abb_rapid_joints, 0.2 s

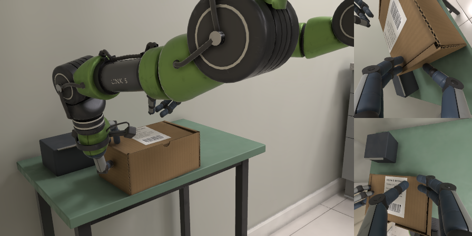R joints -8 -9 98 57 -62 72, 504 -56 145, 49 23 -84, 3 -97 -24, 16, tips 0 -17 145, 12 16 146, -12 16 147. L joints 2 -8 91 10 -76 -58, 478 128 89, 47 -63 -61, -37 49 -79, 40, tips 0 29 146, 12 -27 147, -12 -29 147. Torso joints 776. Base. Camera -166 586 387, 66 -70 -28, -74 -67 -4
T_ROB_R: MoveAbsJ [-8.2,-9.0,97.7,56.9,-61.9,72.4], vmax, fine, tool0;
T_ROB_R: g_MoveTo 16.2;
T_ROB_R: Set_thumb [0.0,-17.2,145.4];
T_ROB_R: Set_index [11.5,15.7,146.4];
T_ROB_R: Set_middle [-11.5,16.4,146.6];
T_ROB_L: MoveAbsJ [2.4,-8.4,91.2,10.4,-76.1,-57.7], vmax, fine, tool0;
T_ROB_L: g_MoveTo 39.9;
T_ROB_L: Set_thumb [0.0,28.8,145.8];
T_ROB_L: Set_index [11.5,-27.1,146.5];
T_ROB_L: Set_middle [-11.5,-29.5,147.1];
Set_torso [776.3];
Set_base [0.0,0.0,0.0];

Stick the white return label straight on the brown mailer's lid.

T_ROB_R: MoveAbsJ [-7.9,-5.1,95.2,54.1,-63.5,78.6], vmax, fine, tool0;
T_ROB_R: Set_index [11.5,15.3,146.7];
T_ROB_R: Set_middle [-11.5,16.8,147.1];
T_ROB_L: MoveAbsJ [-3.2,-6.4,89.1,9.7,-75.2,-52.0], vmax, fine, tool0;
T_ROB_L: g_MoveTo 38.3;
T_ROB_L: Set_thumb [0.0,27.9,145.0];
T_ROB_L: Set_index [11.5,-26.4,146.6];
T_ROB_L: Set_middle [-11.5,-26.0,146.0];
Set_base [-0.1,0.0,0.0];
